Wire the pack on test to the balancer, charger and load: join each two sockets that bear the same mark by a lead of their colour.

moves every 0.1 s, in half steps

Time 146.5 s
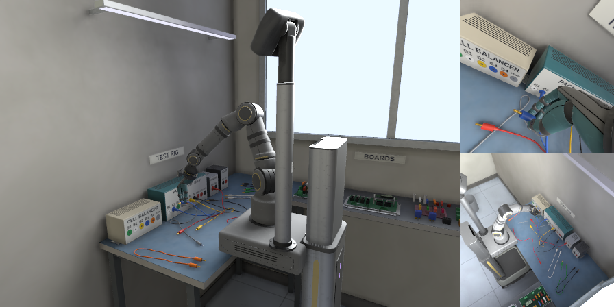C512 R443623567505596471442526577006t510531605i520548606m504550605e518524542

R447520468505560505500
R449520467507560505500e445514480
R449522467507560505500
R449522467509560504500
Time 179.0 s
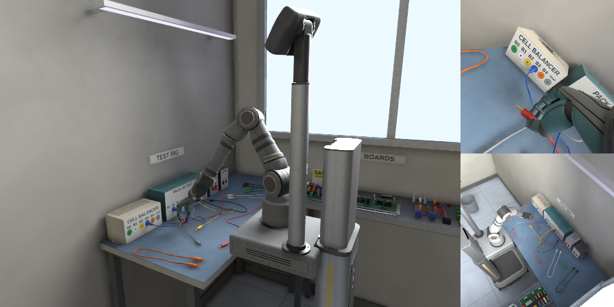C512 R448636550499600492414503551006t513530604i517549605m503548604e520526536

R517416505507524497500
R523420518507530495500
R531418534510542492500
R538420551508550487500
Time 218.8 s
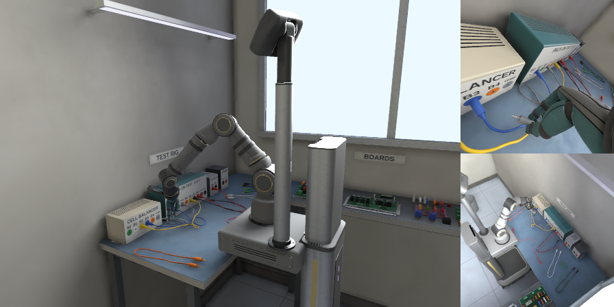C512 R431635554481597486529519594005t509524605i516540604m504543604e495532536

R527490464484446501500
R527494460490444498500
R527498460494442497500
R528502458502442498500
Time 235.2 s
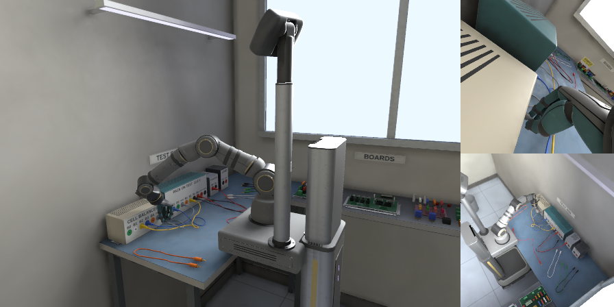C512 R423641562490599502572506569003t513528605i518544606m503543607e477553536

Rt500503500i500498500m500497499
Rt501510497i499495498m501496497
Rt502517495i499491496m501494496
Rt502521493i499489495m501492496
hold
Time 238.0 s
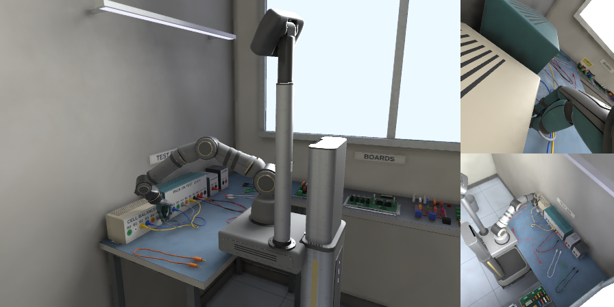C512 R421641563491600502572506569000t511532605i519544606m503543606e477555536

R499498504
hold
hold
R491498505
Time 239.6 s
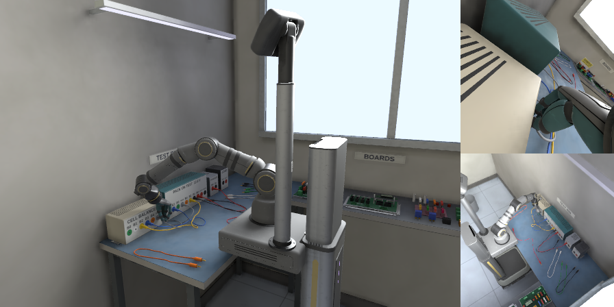C512 R421641563491600501572506569000t511533605i519545606m503543606e476556536

R495500507
R497500504
R500500502
R500500502
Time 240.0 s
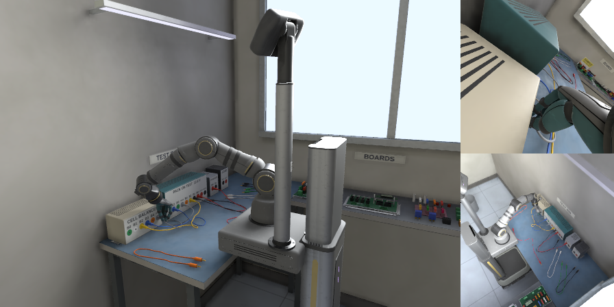C512 R421641563490599502572506569000t511532605i519545606m503543606e477554535

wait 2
R495498503m501491496
R495496503t503511496i498492497m501496498
R498496502t502500499i499502499m501506499
R502492498t502492500i500512500m501513500
R511478496500496500500t502491500i500512499m501512499e514476502
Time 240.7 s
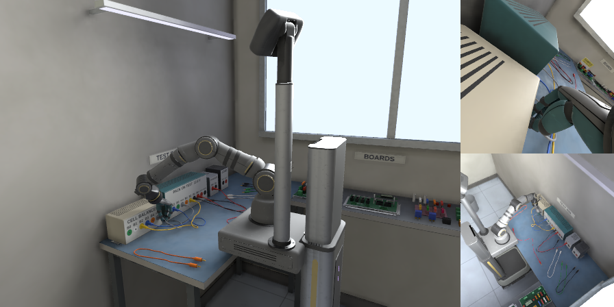C512 R421640563490599502572506569005t512530604i519548606m503548606e477554535

R522466490500490500500t501490500i499510499m500509499e526458501
R534464482500478502500t500496500i499503499m500503499e539438497
R543468475499468504500i499500500
R545476475499464504500
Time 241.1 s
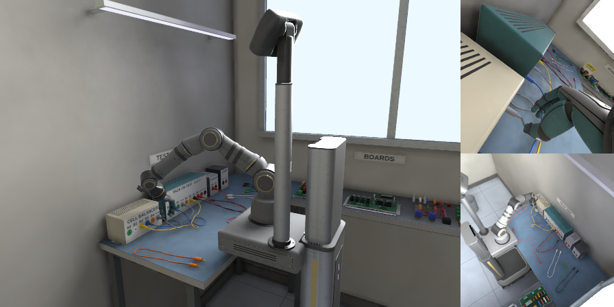C512 R426635560489599501564507577021t513522605i518556605m503556605e483544535

R540482479500468502500
R524490488500480500500
R511494494500490500500
hold
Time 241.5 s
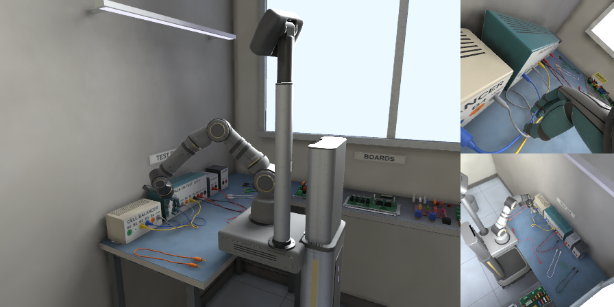C512 R431633557487599499551507585021t513523605i518556605m503556605e489537533

hold
hold
B500496500
B500483501
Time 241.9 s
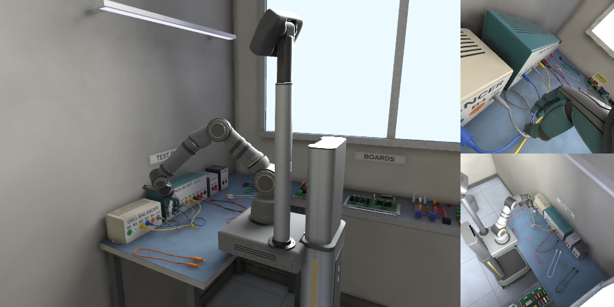C512 R431633557488599499551507586021t513523605i518556605m504556605e489537533

B501468502
B501459502
B501461501
B500474501
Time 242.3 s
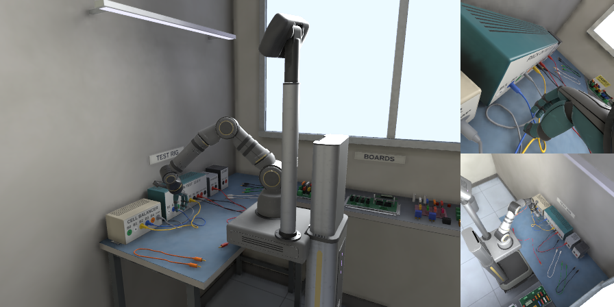C512 R439632571487599499551508586021t513523605i518556605m504556605e496537546

hold
hold
hold
hold
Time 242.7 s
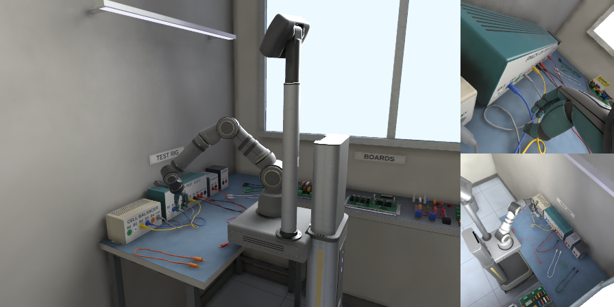C512 R439633571487599499551507586021t513523605i518556605m504556605e497537547

hold
hold
hold
R493492495498492498500t500501500i500499500m500499500
R486486487499482496500
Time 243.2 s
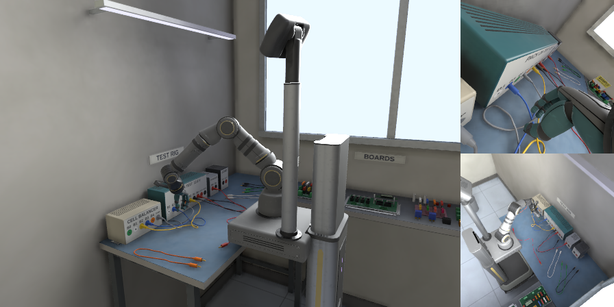C512 R439632571488599499550507586020t513523605i518556605m504556605e497537547

R482482474497464493500
R486482465497452491500
R491486458497444491500
R496488455498440489500
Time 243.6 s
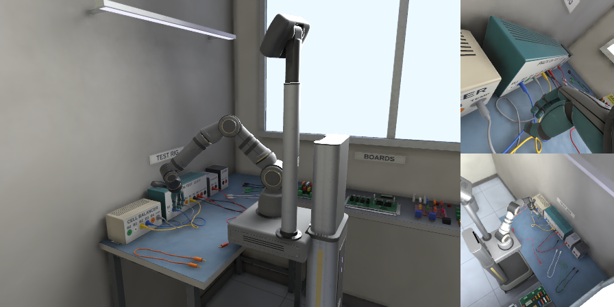C512 R437629565493600495527507596019t513524605i518555605m504555605e499535546

R500492455500440490500
R502492456500440490500
R504494454502442490500
R504494452502440490500
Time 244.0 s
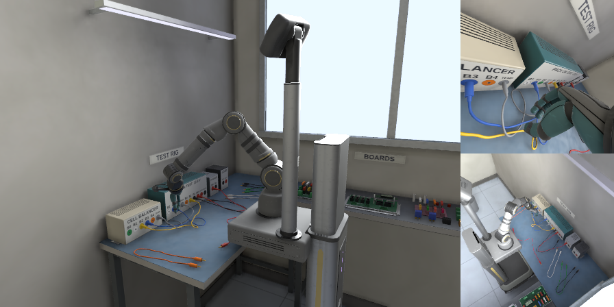C512 R437628558501600494495506600019t513524605i518555605m504555605e503531543

R507496450502440490500
R507498450501440492500
R508498453503440494500
R509498451503440494500
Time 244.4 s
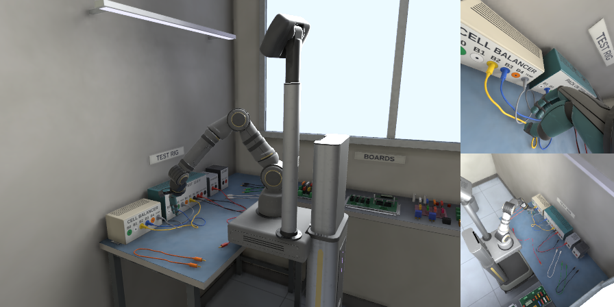C512 R438628548508600498456506589019t513524605i518555605m504555605e507528541

R511498451505440497500
R511498449503440496500
R513500449502440498500
R513500451502440498500
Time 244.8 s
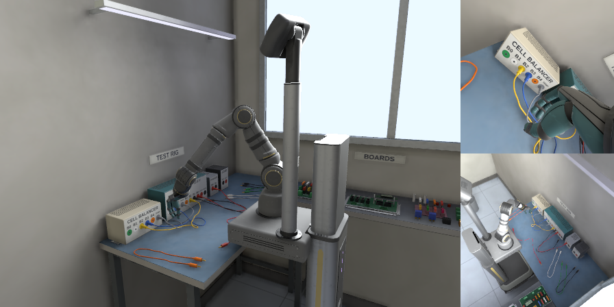C512 R440628539511599504426505567019t513524605i518555605m504555605e511526539

R515500452502440500500
R515502452500440500500
R515502452498440500500
R515502452498440502500
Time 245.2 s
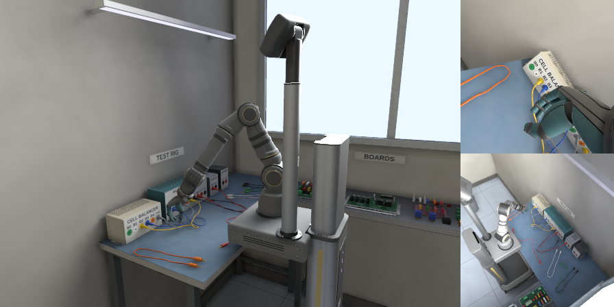C512 R443628530508599508407505536019t513524605i518555605m504555605e516523538

R516502454498442502500
R516504454496442501500
R518506454494440501500
R516506454494440501500
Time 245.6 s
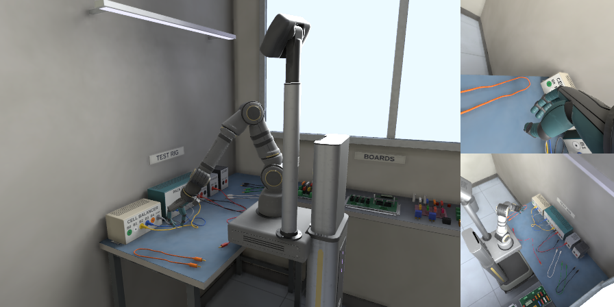C512 R445629522504600509400504500019t513524605i518555605m504555605e519522537

R518506454494440501500e502500513
R518506456492440499500e493504527
R519508459491440496500
R519508459491440496500
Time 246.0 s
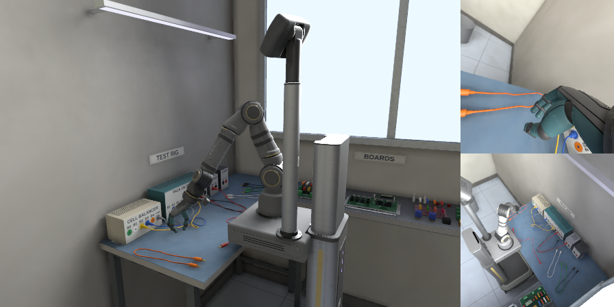C512 R448630514502600506405504468019t513524605i518555605m504555605e518522541

R519508459491440496500
R518508458491440496500
R519512461491440494500
R521516463491442492500
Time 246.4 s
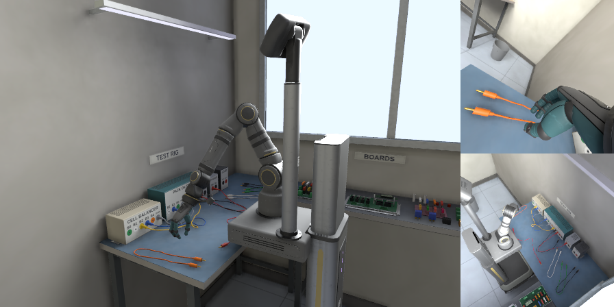C512 R452632506503600501426503433019t513524605i518555605m504555605e514525549

R524520468492442490500
R525520472492444490500
R522520480493454493500
R519518487495464495500
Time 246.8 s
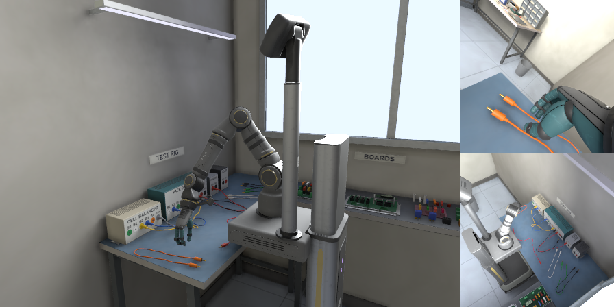C512 R456635501508600499450503413019t513524605i518555605m504555605e508529550

R513514494499478496500
R511510498498486498500
hold
hold
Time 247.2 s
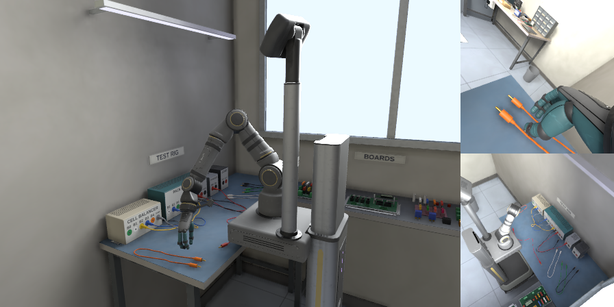C512 R458638499510599498463502407019t513524605i518555605m504555605e505531551

R500500502500498500500
R500500502
hold
R502500502
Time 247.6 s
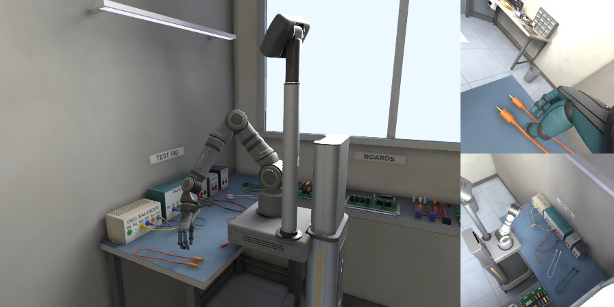C512 R458638499510599499464503407019t513524605i518555605m504555605e505532551

R511512498
R521524496
R530540493
R534546492
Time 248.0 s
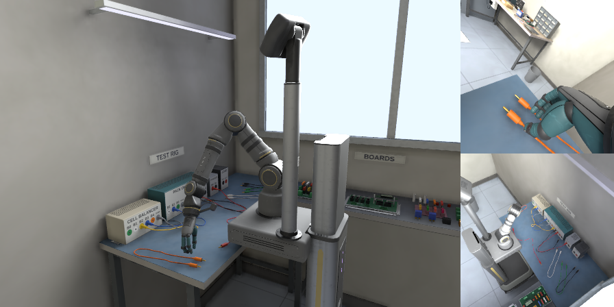C512 R462643498510599499464503407019t513524605i518555605m504555605e503533553

R525544494
R515538497
R506532501
R502528500
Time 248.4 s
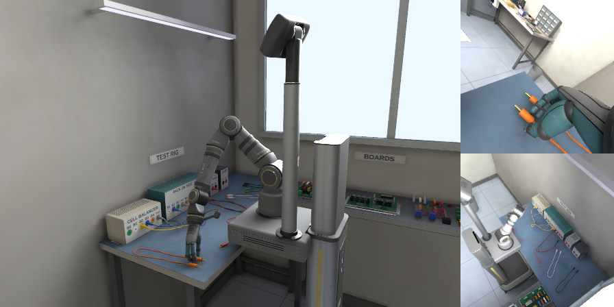C512 R465650497511599499464503407019t513524605i518555605m504555605e499538556

hold
R500508502
Rm500502502
Ri500501500
hold
Rt500503500i500498500m500500502
Rt500505500i500496500m500498501
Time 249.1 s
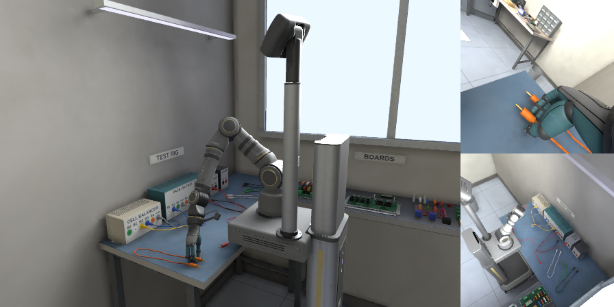C512 R465650497510599498464502407018t513524605i518554605m504554604e498540557

Rm500497501
Rt500506500i500496500
Rt500507499i500496500m500497501
Rt500507499i500496500m500497501
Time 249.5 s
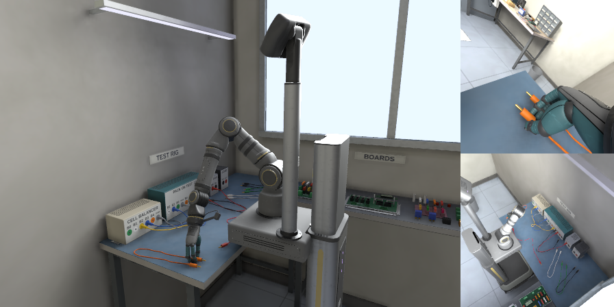C512 R465650497510600498464502407012t513527605i518550605m504553605e498540557

Rt500503499i500501500m500496501
Ri500501500
Rm500496501
hold
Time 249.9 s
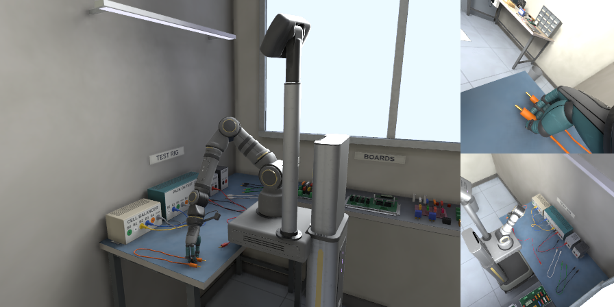C512 R465650497510600498464502407011t513528605i518552606m504551605e498540557

Rt500501500m500496501
hold
Rm500495500
hold
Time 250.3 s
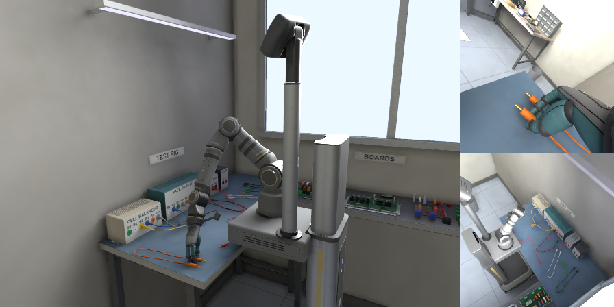C512 R464650496509600498464502407010t512528605i518552606m504549605e498540557

Rm500495500
Rt501506499i500496499m500499500
Rt501513496i499491497m500497499
Rt502520492i499487495m500495498
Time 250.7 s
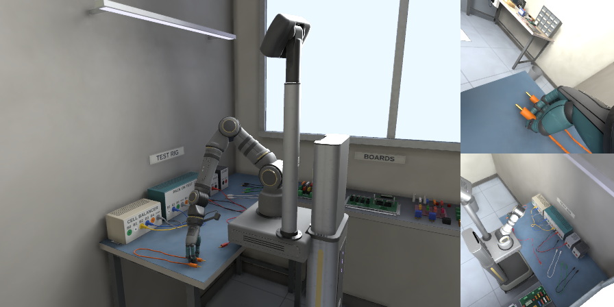C512 R465650497510600498464502407008t513530605i518551606m504549604e498540557

R501504506t502521491i499486494m500494497
R495486507502504498500t502519492i499485494m500493498
R486466510502510500500m500494498
R475446514502526502500t503519492i499486495
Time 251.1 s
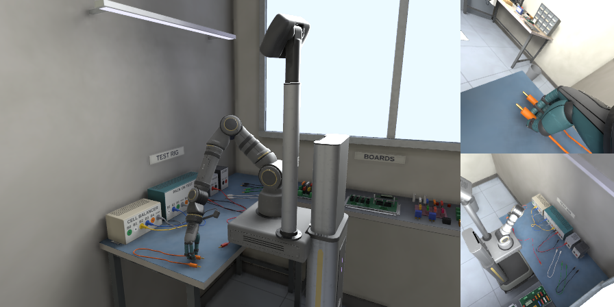C512 R463647498510600499461503408006t512531604i517551605m503549605e499538556

R468438519503542507500
R467442527505554507500
R466452529507558507500
R468464531507558507500
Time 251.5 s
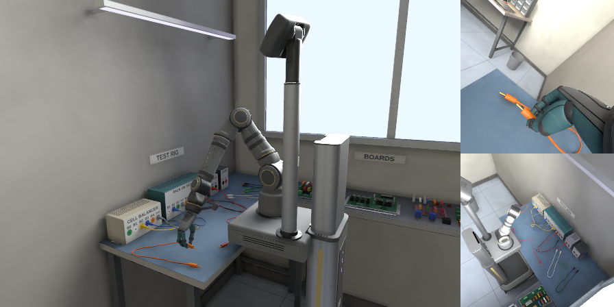C512 R457637502505600499434503425006t513531604i517551606m503549605e509530554

R470470533507558507500e533482498
R472476534507558505500e526484490
R470478533507558505500e522482478
R472482534508558503500e515484470
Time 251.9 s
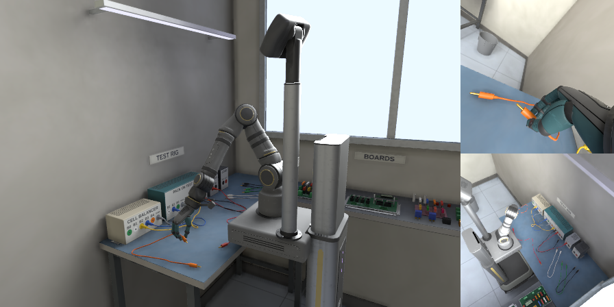C512 R452634507503600502414503449006t513531604i517551606m503549605e514527552

R472484534508558503500
R472486534508558501500
R472488534506558501500
R474490534506558501500
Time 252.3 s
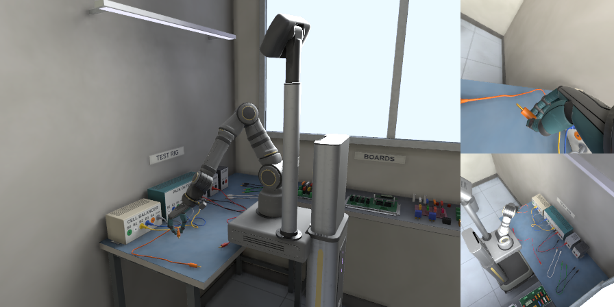C512 R447631513503600506402504483006t513531604i517551606m503549605e515525548

R474492534504558501500
R473494536504558499500
R473494536502560498500
R473496536502560500500
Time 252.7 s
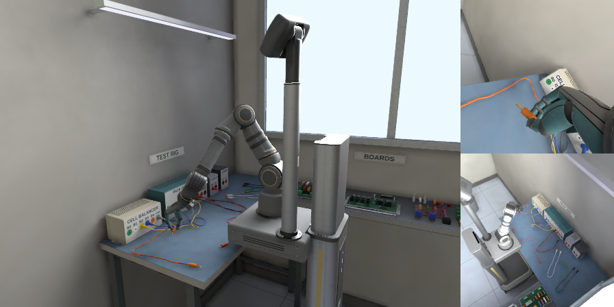C512 R442630519506600506403504523006t512531604i517551606m503549605e511527547

R475496538502558500500
R475498538500558500500
R475498538500558500500
R475500536498558502500
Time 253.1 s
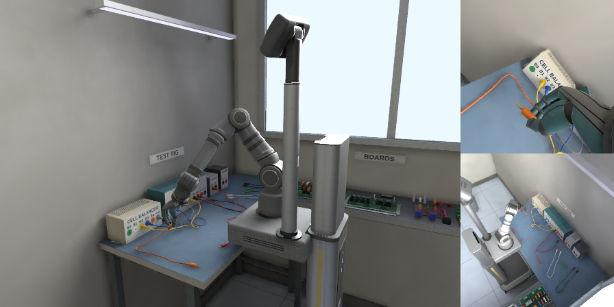C512 R438630525507600504415504552006t512531604i517551606m503549605e506530547

R477502537498558502500
R477502537497558504500e466526506
R477502539497560504500
R477504539497558506500
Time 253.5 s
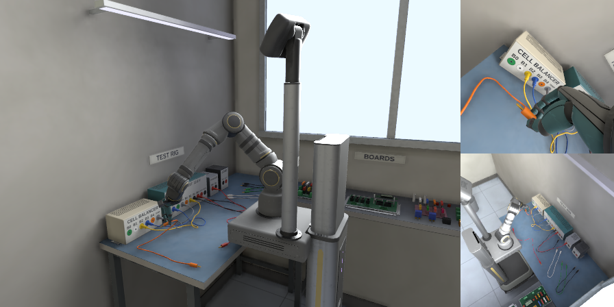C512 R434630532506600499443504582006t513531604i517551606m503549605e500534548

R479506537497558506500
R479506537497558508500
R481508537497558508500
R481508537499558508500
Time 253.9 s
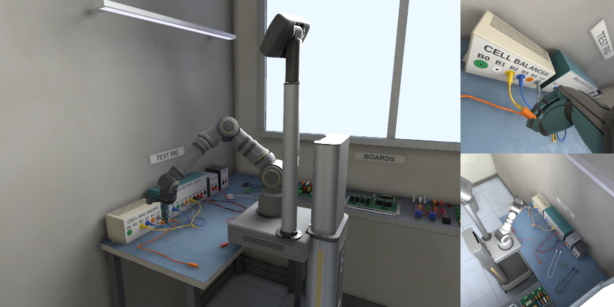C512 R430632538501600496475505597006t513531604i517551606m503549605e495539548

R481510537498558510500
R481512537498558510500
R483514538500558512500e475536506
R484514536500556510500
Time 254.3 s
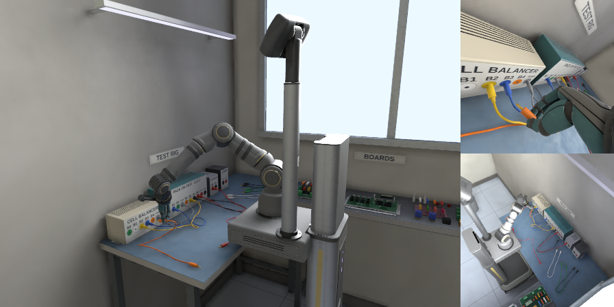C512 R426634544493600496510505599006t513531604i517551606m503549605e491544548

R486516534502556511500
R486518534502556511500
R489522530504554511500
R491522527504544511500
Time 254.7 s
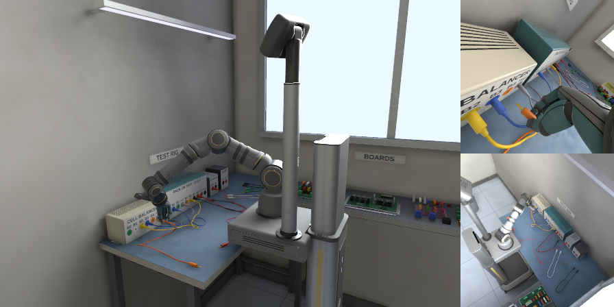C512 R423637550487599501542505591006t513531604i517551606m503549605e486551548

R495520519503534507500
R498514514501522504500
R501510508502514502500
hold
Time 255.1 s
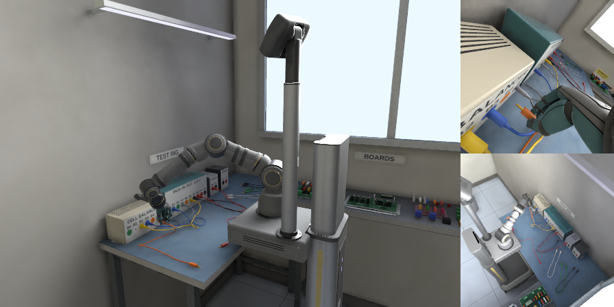C512 R423640552484599504554505584006t513531604i517551606m503549605e484555547

R502502502
hold
hold
R486498508495498495500
R475500514493496493500
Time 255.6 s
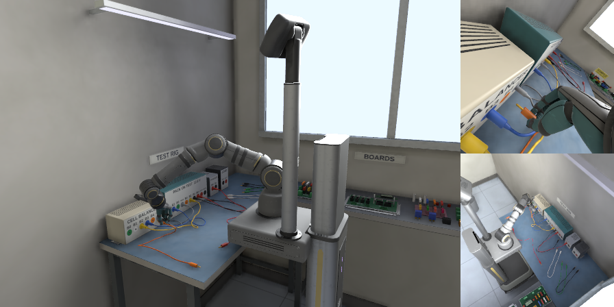C512 R422640553485599504554505584006t513531604i517551606m503549605e484556547

R473500517493496493500
R479500515
R484498511
R486498510
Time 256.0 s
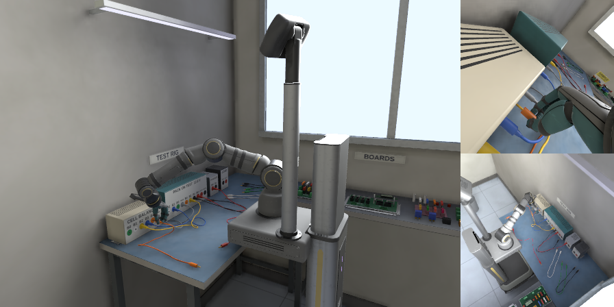C512 R419640555488599501553506585006t513531604i517551606m503549605e482560547

R488498510
R490500508
hold
hold
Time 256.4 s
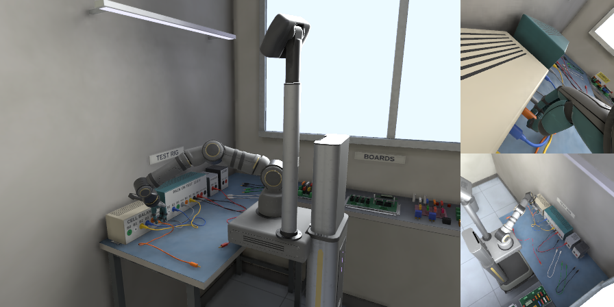C512 R417640556488599501553506585006t512531604i517551606m503549605e481562547

R497498504
hold
hold
R493498507t504525488i500481492m501492496
R488498508t504526487m501491496
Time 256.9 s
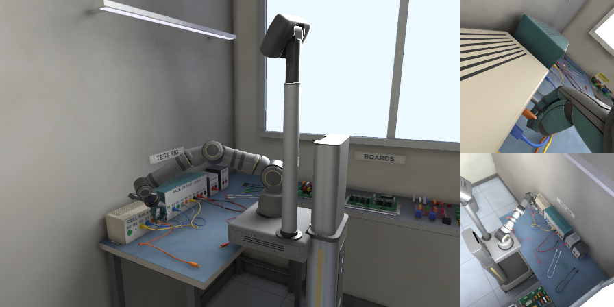C512 R416640556488599501553505585006t512531604i517551606m503549605e481562547

R484498509
R484498507t504526487i498481491
R484498509
R482498509
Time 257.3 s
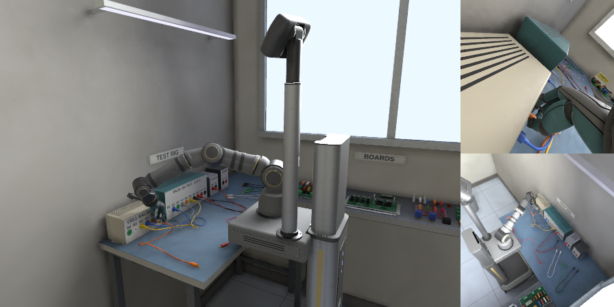C512 R415640557489599501553505584005t511532604i525549605m504549605e480565546

R479498506500498502500
R477498506t505527487i491483493m500490496
R477500504
hold
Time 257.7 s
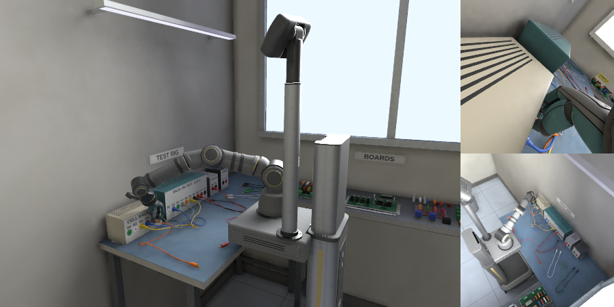C512 R413640557489599501553505584006t509533604i515552606m502550606e479567545

R491502503t507525488i502478490m502488494
R495502503
R502502502
R504502503
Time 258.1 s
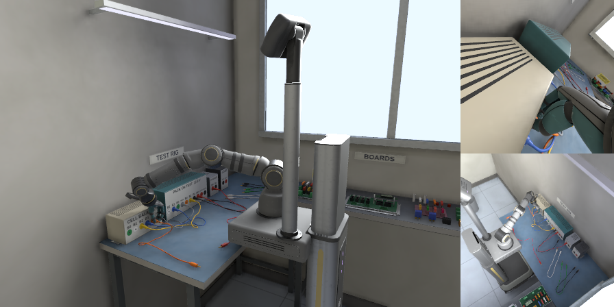C512 R414640557489599501553505585006t510532604i515551605m503550605e480566545

R506502499t505525488
R509502497
hold
Rt503526487i501479491m501491496
